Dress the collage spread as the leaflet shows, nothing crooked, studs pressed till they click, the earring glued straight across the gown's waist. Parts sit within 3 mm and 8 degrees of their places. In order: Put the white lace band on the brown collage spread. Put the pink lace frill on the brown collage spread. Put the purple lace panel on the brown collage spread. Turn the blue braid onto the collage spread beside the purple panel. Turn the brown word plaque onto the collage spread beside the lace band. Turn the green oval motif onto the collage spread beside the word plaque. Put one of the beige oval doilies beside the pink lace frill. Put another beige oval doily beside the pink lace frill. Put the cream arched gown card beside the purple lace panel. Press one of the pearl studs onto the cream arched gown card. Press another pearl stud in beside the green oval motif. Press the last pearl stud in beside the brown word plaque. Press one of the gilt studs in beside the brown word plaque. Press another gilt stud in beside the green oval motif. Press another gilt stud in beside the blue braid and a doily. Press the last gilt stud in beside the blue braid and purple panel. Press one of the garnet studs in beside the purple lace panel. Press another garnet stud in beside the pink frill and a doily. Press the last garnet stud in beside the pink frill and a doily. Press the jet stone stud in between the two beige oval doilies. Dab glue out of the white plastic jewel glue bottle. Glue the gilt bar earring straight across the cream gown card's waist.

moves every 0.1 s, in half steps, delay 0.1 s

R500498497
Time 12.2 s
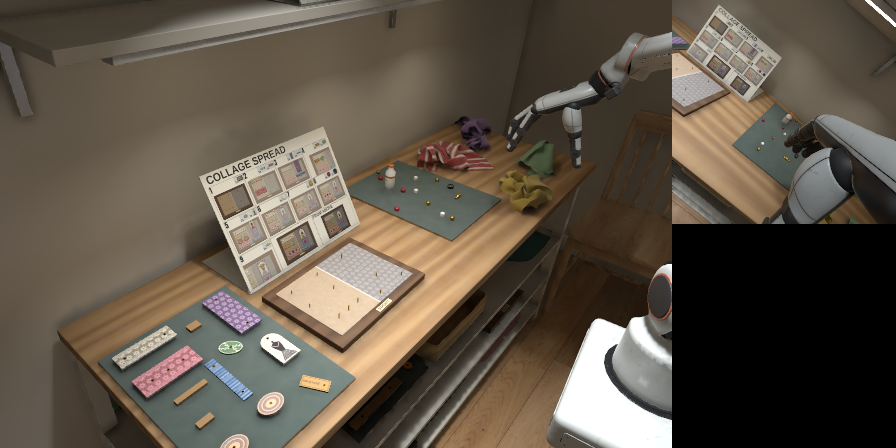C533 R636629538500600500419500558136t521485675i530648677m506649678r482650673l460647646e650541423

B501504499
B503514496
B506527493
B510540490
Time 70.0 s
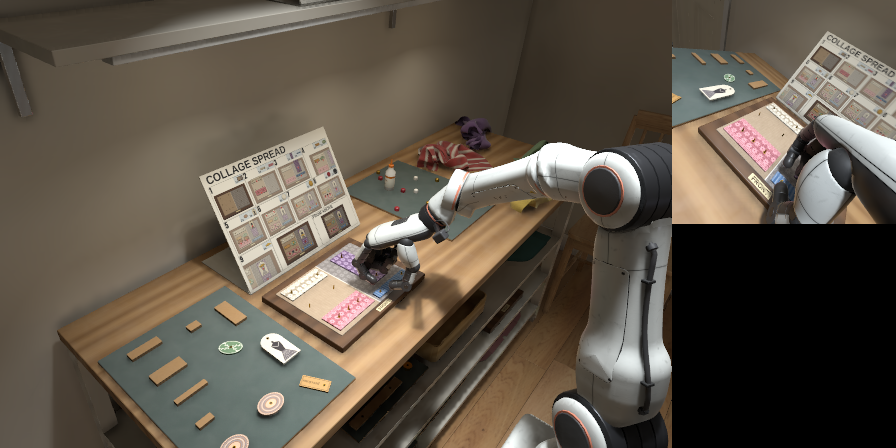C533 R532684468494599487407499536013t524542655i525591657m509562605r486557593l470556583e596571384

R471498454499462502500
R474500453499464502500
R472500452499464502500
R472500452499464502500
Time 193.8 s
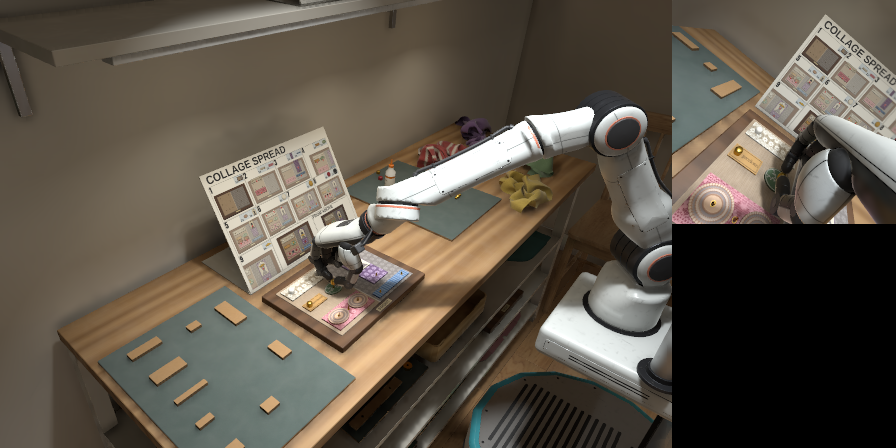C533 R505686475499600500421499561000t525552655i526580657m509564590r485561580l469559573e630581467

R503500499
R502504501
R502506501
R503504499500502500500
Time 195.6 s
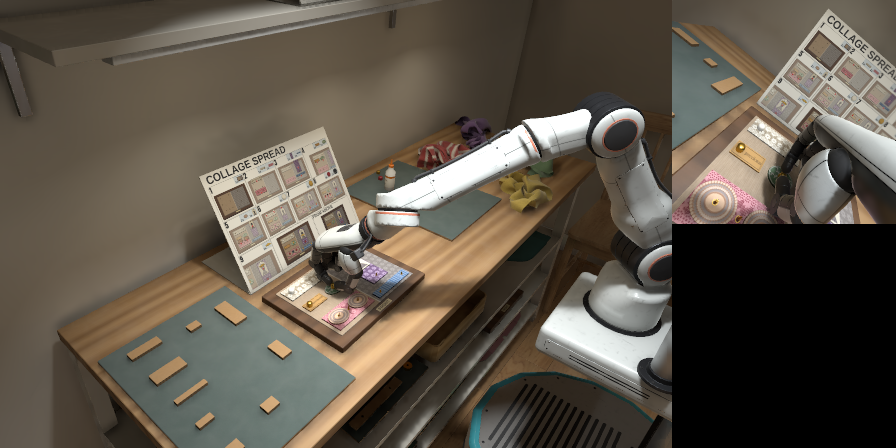C533 R505690475499600500421499562000t525552654i526580657m509564589r485561580l468560573e628582467

R503510499t502520490i503481489
R504502501t503521490i504480489
R504498501i504480488
R503494499
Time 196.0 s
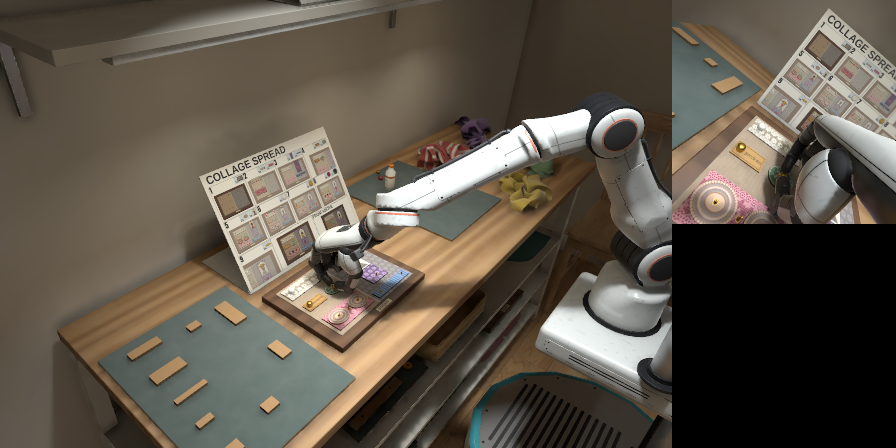C533 R505690475499600500421499562000t525552654i526580657m509564589r486561579l468560572e628582467

R503494499
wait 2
Rt501510495i501489494
Rt500500499i500499500
Rt500499500i500501500
Rt500498500i500502500
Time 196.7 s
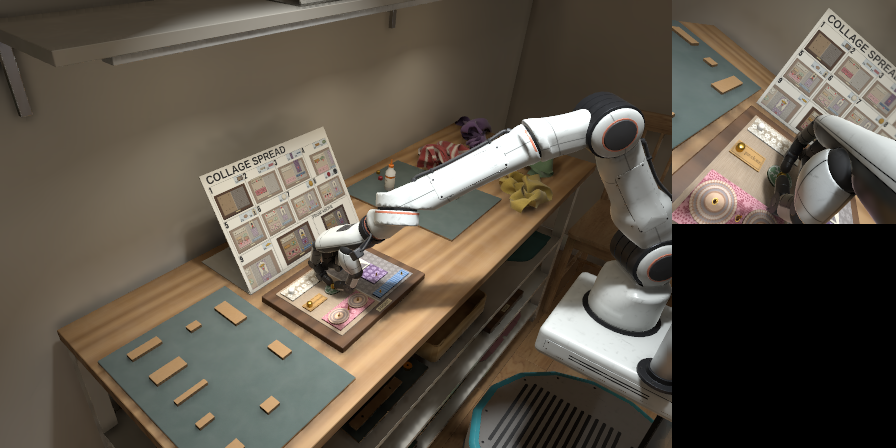C533 R505690475499600500421500562000t525553655i527580658m509564589r486561579l468560572e629582467

Rt500497500i500503500
Rt500496500i500504500m500500501r500500501l500500501
R502498501i499504499m500499507r500500504l500500504
Rt499498500m500499508r500497508l501497507
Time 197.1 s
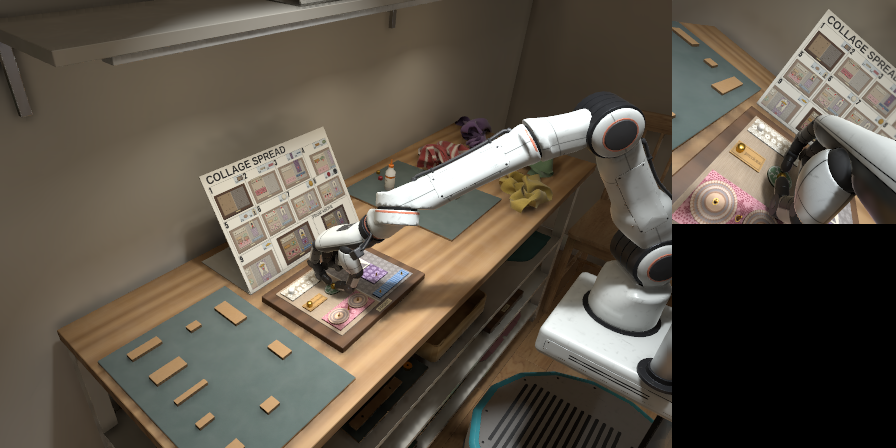C533 R505689475499600500421500562003t525550655i527583658m509564590r486561580l468560572e629582466

Rm500500508r500495507l502496508
Ri499500500m500500508r500497507l501497506
R505488503m500499507r500499506l501500502
R509468511m499500503l501500503
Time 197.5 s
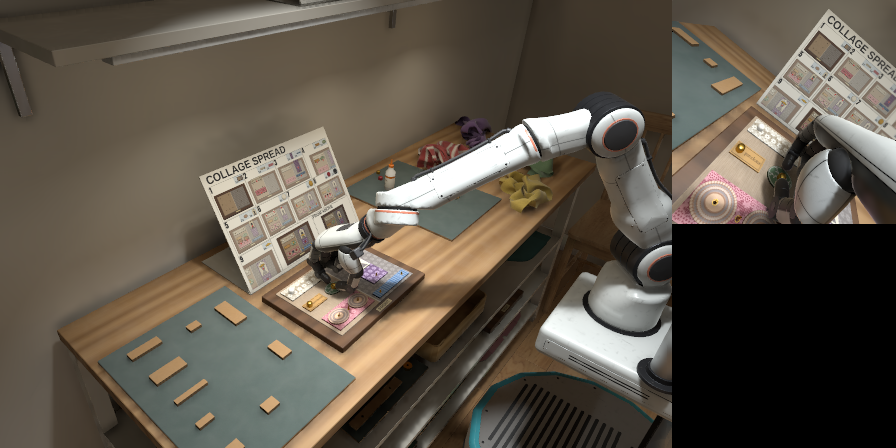C533 R505689475499600500421500562005t525548655i526586657m509563598r486557588l469556580e629582467

R522460532500498500500m499500503r500500503
R539472560500496500500r500500502
R550488582500494500500l500500501
R557494591498494499500m500500501l500500501
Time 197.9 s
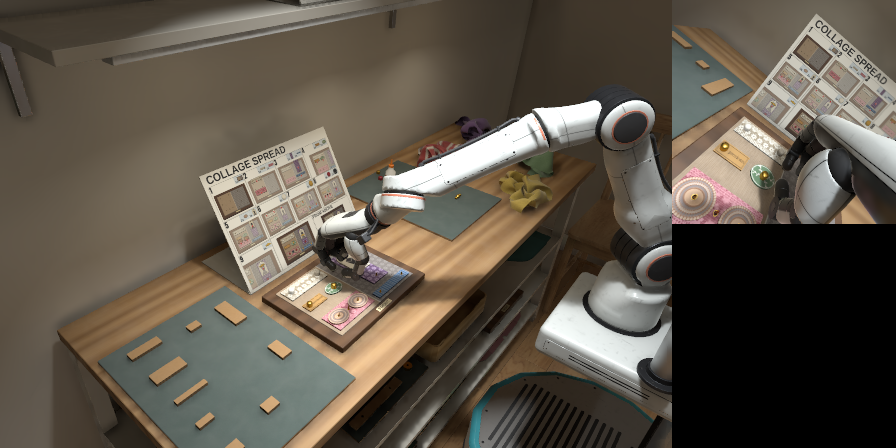C533 R510683482499600500420499560005t525548655i525586657m509562604r486557593l470556584e635578469

R558498592498494499500
R557500594500494500500
R557498594500494500500
R557498591500494500500
